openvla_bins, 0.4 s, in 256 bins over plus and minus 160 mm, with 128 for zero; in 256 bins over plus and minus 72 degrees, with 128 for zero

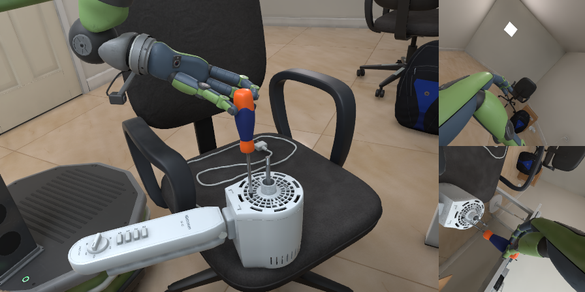R 15 -67 534, 65 52 -55, 72 -19 67, 24, tips 26 47 145, 24 87 145, 5 85 146. L -295 -662 1097, 98 21 0, -13 62 -77, 118, tips 15 27 141, 23 -110 144, 6 -110 144. Camera 987, -10 -85 -52

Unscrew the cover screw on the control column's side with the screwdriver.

130 130 125 126 111 118 20 128 128 128 128 128 128 128 128 128 128 128 128 128 128 128 255 128 128 128 128 128 128 128 128 128
